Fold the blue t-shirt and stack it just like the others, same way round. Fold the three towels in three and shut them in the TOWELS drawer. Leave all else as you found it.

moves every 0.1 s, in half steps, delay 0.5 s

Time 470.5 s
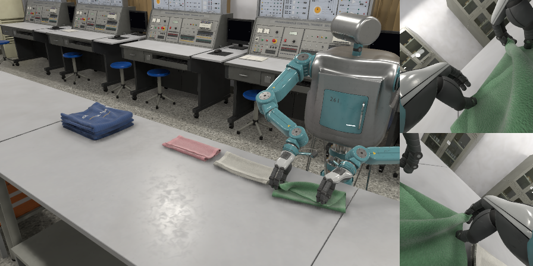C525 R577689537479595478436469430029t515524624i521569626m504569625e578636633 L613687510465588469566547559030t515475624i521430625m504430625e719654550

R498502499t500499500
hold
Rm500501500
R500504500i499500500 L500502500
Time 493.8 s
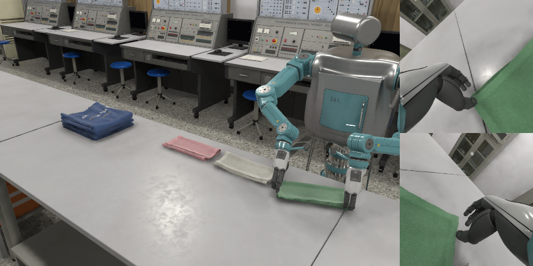C525 R575683529491598483457481412033t515524624i521584625m504561625e576628630 L633685504507597522529477593030t515476624i521431625m504431626e702645547

R501484503 L499478502490500503500
R501486503500500500500 L502478501493500502500
R501486503 L502478501495500502500
R501486503 L500480500495500502500
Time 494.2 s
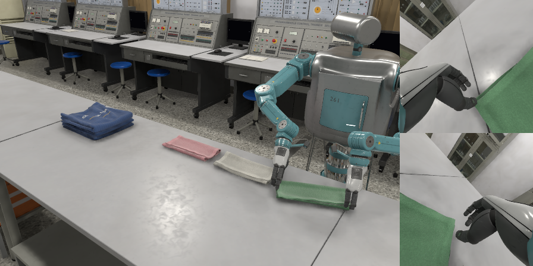C525 R575679529491598482457480412033t515524624i521584625m504561625e575627630 L633682503505599515529484594030t515476624i521431625m504431626e704645547

R501492503 L499488502
hold
hold
hold
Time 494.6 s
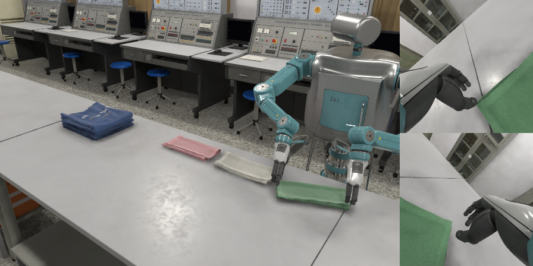C525 R575676530491598482457480412033t515524624i521584625m504561625e574626631 L633677503503599510529490595030t515476624i521431625m504431626e706645546

R501496509t500495500i500490500m500513500 L502498505498502499500t500506500i500494500m500494500
R504490520500502500500 L504494512497504501500t500510500i500490500m500490500
R504488527i500492500 L507490517497504501500
R504488531501504498500 L510488520497504501500
R505486535503504499500e479490524 L510488525496506501500
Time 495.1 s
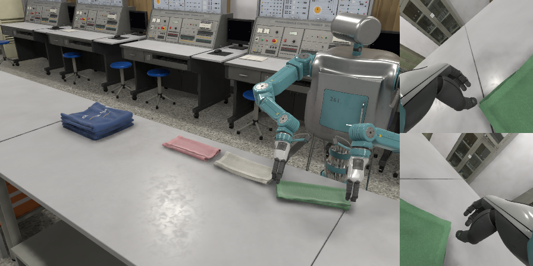C525 R575676530491598482457480412033t515524624i521584625m504561625e573625631 L633676504503600509529491595030t515476624i521431625m504431626e706645546

R507484542503504499500e478488528 L511486529496506501500
R508482549503504499500e476492534 L514484532495508502500
R508484556503504499500e476496538 L515482535493508502500
R509486560502506501500e477496541 L517484542493510502500
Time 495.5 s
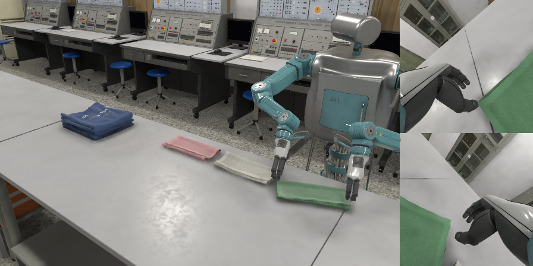C525 R576674534491598482456480413039t515520624i521575625m504574625e570625635 L634674506502600507532493595048t515485624i521421625m504422626e708646546

R511488567503506499500e478496545 L520484545493510502500
R513492574503506499500e479498550 L524488548492510504500
R512496576503506499500e480500552 L525492551492512504500
R511500578503506499500e482500553 L525494551492512504500
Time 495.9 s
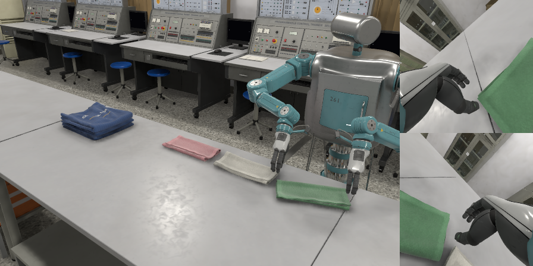C525 R577670545491598484452481414040t515519624i521574625m504574625e565624643 L637671513501600502537498593050t515486624i521421625m504421626e713649546

R511502578500506500500e484502552 L527496550492512504500
R510502575500506500500e489504551 L527496550494512504500
R511504572502506501500e490502547 L525498549495512502500
R511506567502506501500e493500544 L523498544495510502500
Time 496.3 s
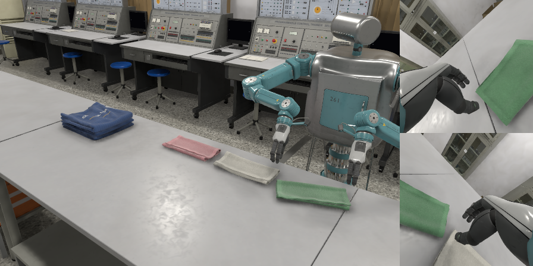C525 R579668559491598485449482416040t515519624i521574625m504574625e561623653 L641668522498600497544504590050t515486624i521421625m504421626e720651548

R509508560501506498500e495500540 L520500539495508502500
R507508553501504498500 L520500534495508502500
R507508547502504501500 L517500529497508503500
R505508540502504501500 L514500526497506501500
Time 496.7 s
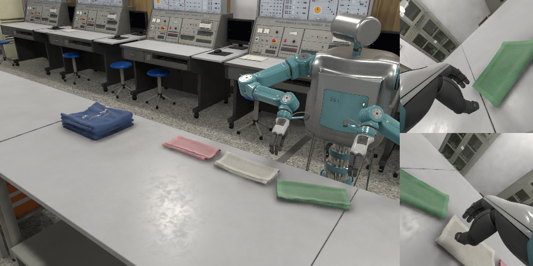C525 R582668575490598485445482418040t515519624i521574625m504574625e558624664 L646667532495599492551510585050t515486624i521421625m504421626e728654550

R505508534 L513500524497506501500
R503508528500502500500 L512500519497504501500
R504508525500502500500 L510500514497504501500
R504504514 L506500508
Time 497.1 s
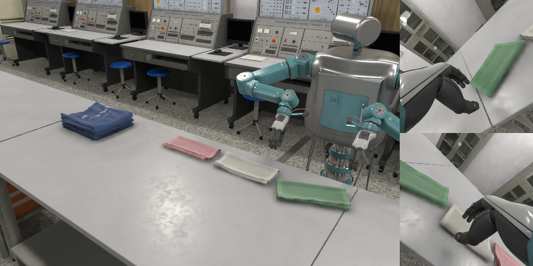C525 R584670589490598486442482421040t515519624i521574625m504574625e557624673 L651667541491599488557515581050t515486624i521421625m504421626e733655551

hold
hold
hold
R500500500 B499497500
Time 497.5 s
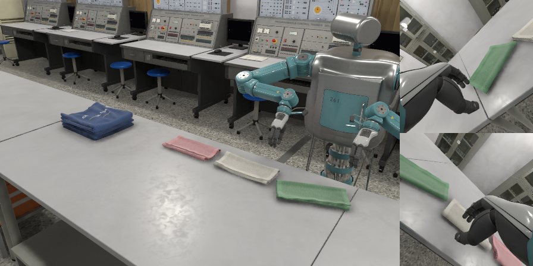C525 R585671595489598486441482421040t515519624i521574625m504574625e557625678 L653667545490599486559517579050t515486624i521421625m504421626e737656553

B499492500
B499486500
B499480500
B498474500
B497469499
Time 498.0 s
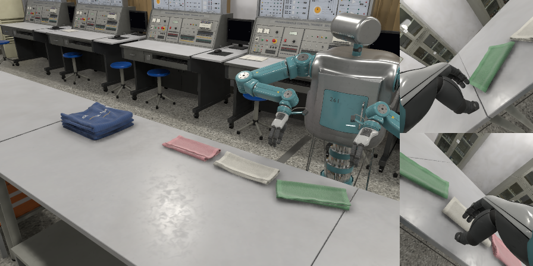C525 R585671596489598486440483422040t515519624i521574625m504574625e557625678 L654667546490598486560517578050t515486624i521421625m504421626e736656553

B497464499
B497459500
B497454500
B496450499
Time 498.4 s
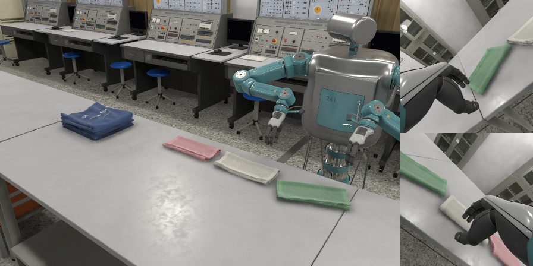C525 R579671601489598486440483422040t515519624i521574625m504574625e550625684 L647667551490598486560517578050t515486624i521421625m504421626e730656559

B495446499
B495443499
B496440499
B496436499
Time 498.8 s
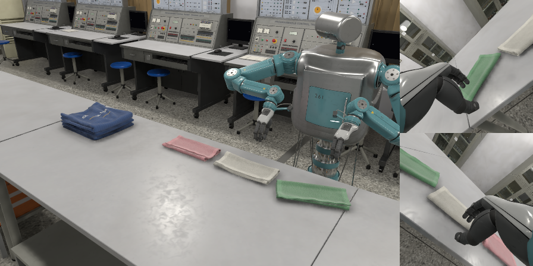C525 R565671614489598486440483422040t515519624i521574625m504574625e537625696 L634667563490598486560517578050t515486624i521421625m504421626e716656571

B495434500
B494432500
B494431499
B495429499
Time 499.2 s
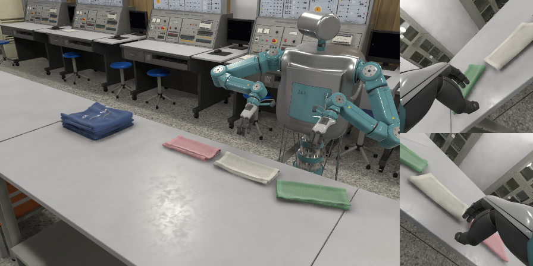C525 R546671631489598486440483422040t515519624i521574625m504574625e518625713 L614667581490598486560517578050t515486624i521421625m504421626e697656587

B495429499
B494429499
B494429499
B495430499
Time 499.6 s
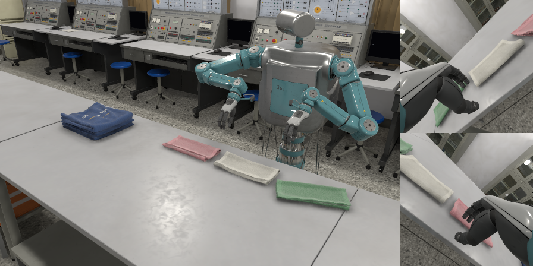C525 R526671649489598486440483422040t515519624i521574625m504574625e495625734 L594667598490598486560517578050t515486624i521421625m504421626e674656608

B495431499
L500500500 B495433499
B495435499
B495438499
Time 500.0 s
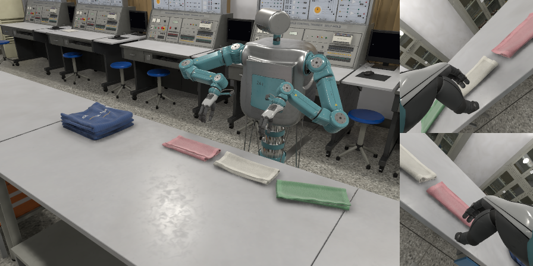C525 R499671673489598486440483422040t515519624i521574625m504574625e471625756 L567667623490598486561517578050t515486624i521421625m504421626e650656629

B495441500
B496444500
B496448499
B496453499
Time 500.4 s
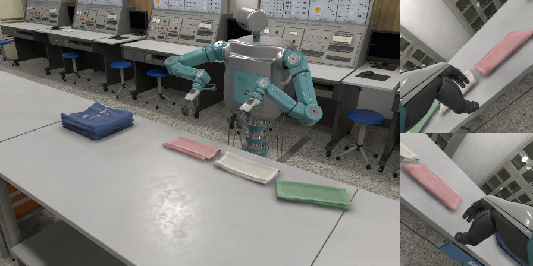C525 R476671694489598486439483422040t515519624i521574625m504574625e448625777 L544667643490598486561517577050t515486624i521421625m504421626e626656649

B497457500
B497462500
B497467499
B498472499
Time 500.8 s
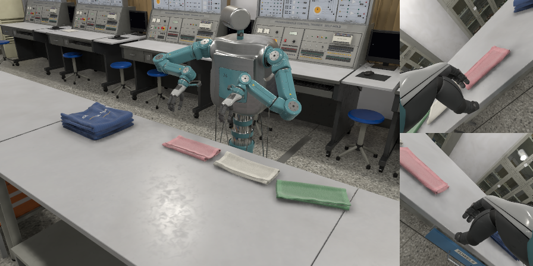C525 R459671709489598486439483422040t515519624i521574625m504574625e430625794 L527667658490598486561517577050t515486624i521421625m504421626e607656666

B498477500
B499483500
B499489500
B500494500
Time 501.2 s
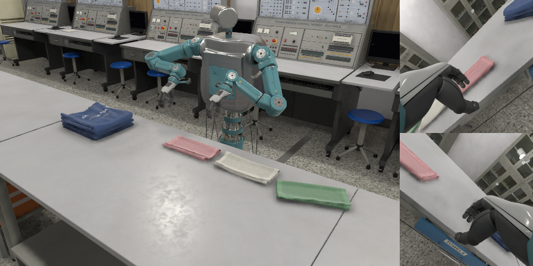C525 R445672722489598486439483423040t515519624i521574625m504574625e417625806 L513667671490598486561517577050t515486624i521421625m504421626e594656678

hold
hold
R500500500
hold
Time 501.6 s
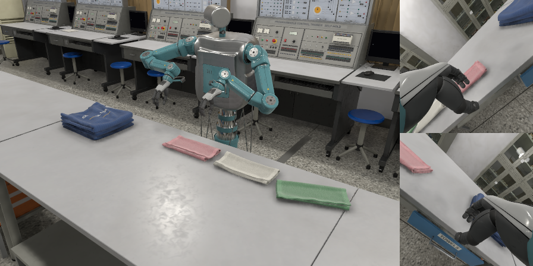C525 R437671729489598486439483423040t515519624i521574625m504574625e411625811 L505667678490598486561517577050t515486624i521421625m504421626e588656683

hold
hold
R500502500t500501500i500499500m500499500
R499512508497500501500t500502500i500498500
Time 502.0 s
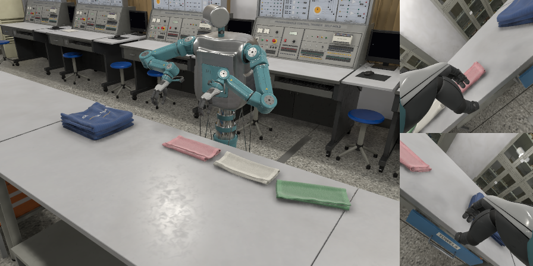C525 R437671729489598486439483423040t515519624i521574625m504574625e410625811 L505667678490598486561517577050t515486624i521421625m504421626e588656683

R501524515497500503500t501509499i500494499m500497499
R501532522494500504500t500502500i500499500m500499500
R500536523494498504500t501508499i500495499m500497499
R499544527494498506500t500498500i500501500m500499500
R497554528492500506500
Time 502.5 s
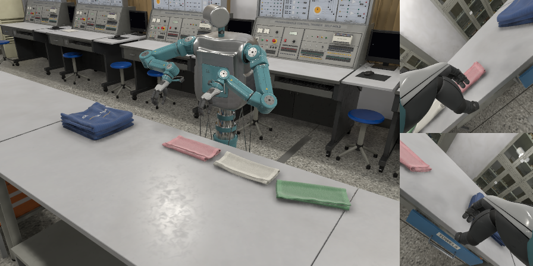C525 R437673730489598485439482423037t515521624i521573625m504573625e410625812 L505667678490598486561517577050t515486624i521421625m504421626e588656683

R492564529489500507500t499496501
R488572530489500509500
R484580528486498510500e514520526
R477588524485498512500
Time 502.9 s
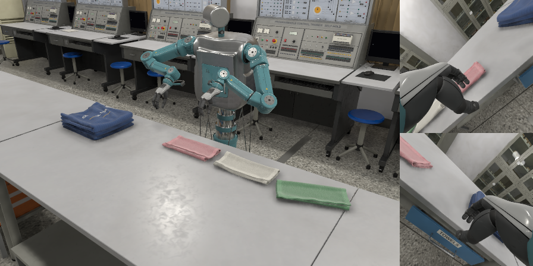C525 R437680734485597482441477423029t516526624i521569625m504571625e412628819 L505667678490598486561517577050t515486624i521421625m504421626e588656683

R470592519485500512500
R467596516483500511500
R466594512483498513500
R468590508485498512500e525544483
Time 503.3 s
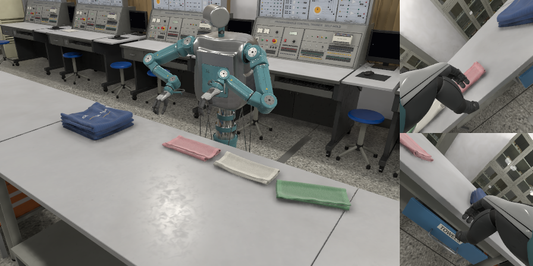C525 R434698741479594472443465426034t515522624i521571625m504571625e415633826 L505667678490598486561517577050t515486624i521421625m504421626e588656683

R472582501486500510500e524544472
R475574493489500509500e526544469
R473564486491500507500e526542467
R475554481492500506500
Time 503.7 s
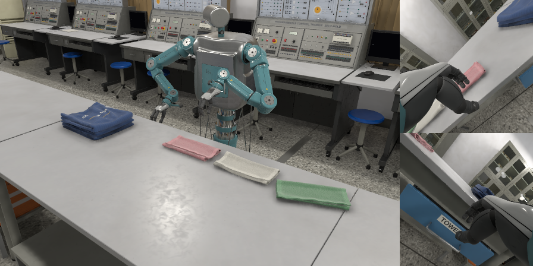C525 R426718743471587461447451430034t515522624i521571625m504571625e420641827 L505667678490598486561517577050t515486624i521421625m504421626e588656683

R476544479494500504500
R479536480496500505500
R483530481497500503500
R486526485497500503500
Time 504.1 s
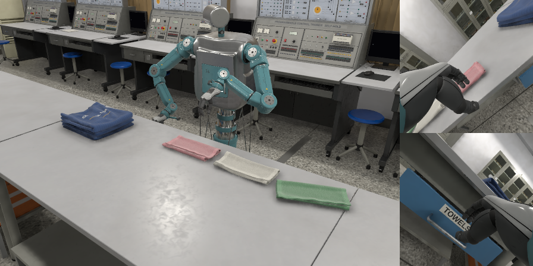C525 R421733741466582454451443434034t515522624i521571625m504571625e426651820 L505667678490598486561517577050t515486624i521421625m504421626e588656683

R491516490
hold
hold
hold
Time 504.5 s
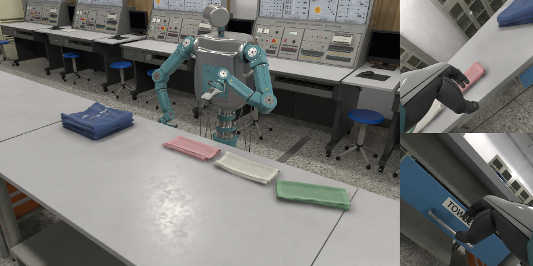C525 R417739737464580451453439436034t515522624i521571625m504571625e431657814 L505667678490598486561517577050t515486624i521421625m504421626e588656683

R498502499t500501500
R497506497t501507499i500498500m500499500
R498508495t500503500i500497501m500497501
R498508495t500507499i500497500m500498500
R496510494t500499500i500499500m500499500
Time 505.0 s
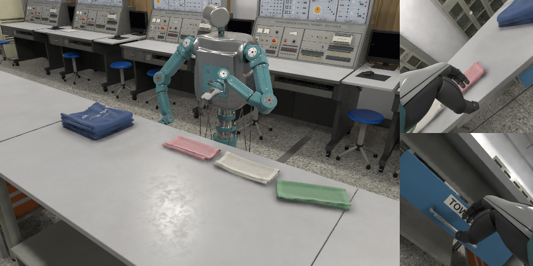C525 R416741736463579451453439436034t515522624i521571625m504571625e432658812 L505667678490598486561517577050t515486624i521421625m504421626e588656683

R496510494m500499500
R496510494
R496508494
R496508494498502499500
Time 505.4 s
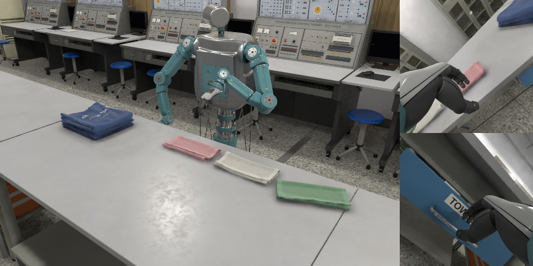C525 R415743735463579451453439436027t515527624i521569626m504569625e433659811 L505667678490598486561517577050t515486624i521421625m504421626e588656683

R495510496
R498510495500500500500
R496510494
R496510494
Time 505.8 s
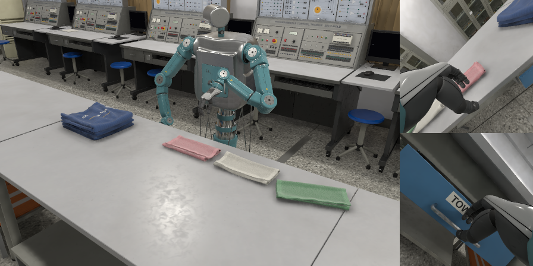C525 R414745734463579451453438437028t515526624i521569625m504568625e435661809 L505667678490598486561517577050t515486624i521421625m504421626e588656683

R496510494
R496508494
R495508496
R496508494
